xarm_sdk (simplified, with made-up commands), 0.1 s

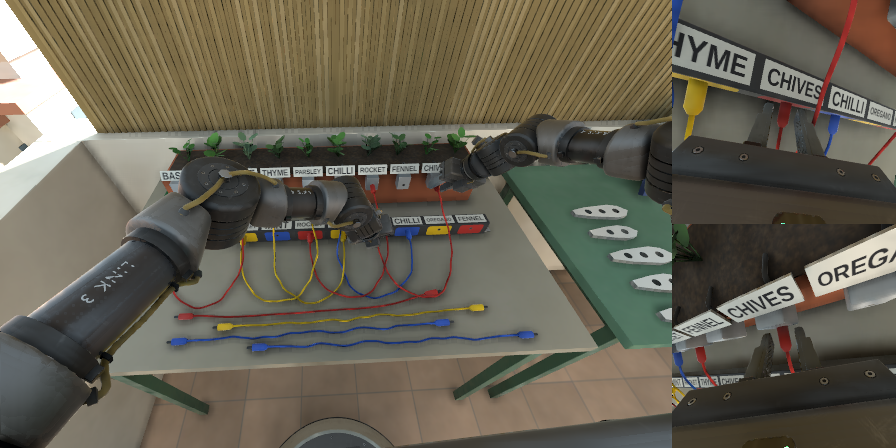R 722 -365 113, 49 28 -83, -4 -94 -34, 29. L 616 -166 39, 47 -33 -82, -5 -94 35, 29. Base. Camera 128 -8 647, 66 -6 -75, -10 -100 0
right.set_servo_cartesian([721.9, -365.2, 113.0, -157.7, -26.4, -13.0])
right.set_gripper_position(226)
left.set_servo_cartesian([615.8, -165.8, 38.8, 157.1, -26.9, 8.0])
left.set_gripper_position(226)
base.move(0.0, 0.0, 0.0)

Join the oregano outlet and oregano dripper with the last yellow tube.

right.set_servo_cartesian([718.9, -367.1, 120.7, -157.6, -26.4, -13.0])
left.set_servo_cartesian([615.2, -164.0, 46.5, 157.2, -26.8, 8.0])
base.move(-0.1, 0.0, 0.0)
